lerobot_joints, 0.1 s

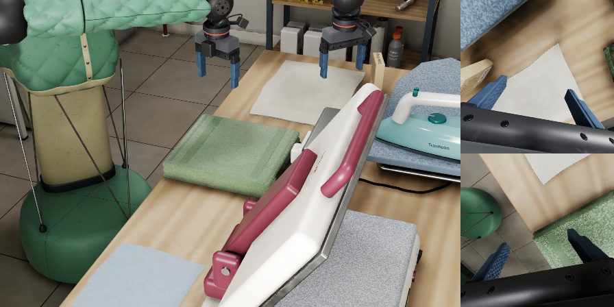R joints 107 -1 -95 91 -74 85 -27, 624 311 145, 0 -1 -100, 88 47 0, 100. L joints -30 119 21 95 114 -77 14, 726 628 145, -1 0 -100, 0 -100 0, 100. Torso joints 491. Camera 2087 -274 957, -77 32 -56, 40 92 -2
{"right_j1.pos": 107.0, "right_j2.pos": -1.3, "right_j3.pos": -94.8, "right_j4.pos": 91.2, "right_j5.pos": -73.5, "right_j6.pos": 84.6, "right_j7.pos": -26.7, "right_grip.pos": 91, "left_j1.pos": -29.6, "left_j2.pos": 118.7, "left_j3.pos": 20.9, "left_j4.pos": 94.7, "left_j5.pos": 113.9, "left_j6.pos": -77.1, "left_j7.pos": 14.5, "left_grip.pos": 91, "t1.pos": 491.1}

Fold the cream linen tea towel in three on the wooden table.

{"right_j1.pos": 106.6, "right_j2.pos": -5.4, "right_j3.pos": -96.2, "right_j4.pos": 87.4, "right_j5.pos": -73.4, "right_j6.pos": 83.3, "right_j7.pos": -17.3, "right_grip.pos": 91, "left_j1.pos": -33.4, "left_j2.pos": 120.6, "left_j3.pos": 22.2, "left_j4.pos": 93.6, "left_j5.pos": 114.7, "left_j6.pos": -74.4, "left_j7.pos": 14.8, "left_grip.pos": 91, "t1.pos": 491.3}
